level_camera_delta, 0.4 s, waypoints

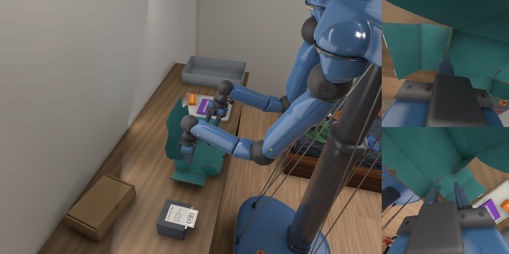R 110 873 1111, -26 96 -3, -72 -18 67, 43. L -3 922 894, -1 100 0, 26 0 97, 0. Base. Camera 1004, 0 63 78, 100 -1 0

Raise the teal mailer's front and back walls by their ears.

R531517495514448480505 L506512498500500499501
